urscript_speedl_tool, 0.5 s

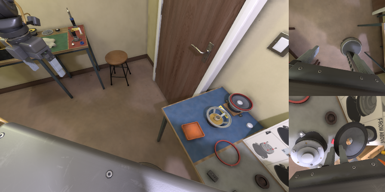R 547 585 -98, 31 95 4, 95 -31 7, 15. L -360 302 340, 0 100 0, 96 0 -27, 110. Camera 1510, 0 81 59, 100 0 0

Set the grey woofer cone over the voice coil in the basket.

speedl(in_tool([0.221, 0.034, -0.007, 0.04, 0.20, -0.67]), a=5) # right
rq_move(255) # right
speedl(in_tool([0.000, 0.000, 0.000, 0.00, 0.00, 0.00]), a=5) # left
rq_move(0) # left
